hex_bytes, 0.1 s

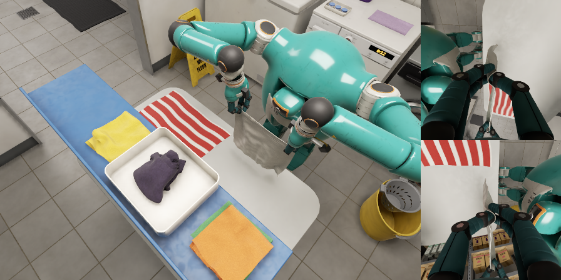R 119 700 589, 22 97 7, 67 -20 72, 0, tips 0 -2 145, 12 4 147, -12 6 147. L 275 702 439, 6 98 20, -70 18 -69, 0, tips 0 0 145, 12 -1 146, -12 -5 148. Base. Camera 1809, 2 83 55, 100 -2 0

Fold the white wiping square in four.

80C898825787800804FFF8008008008008008008008008008037678288577F3808FFF800800800800800800800800800800800800
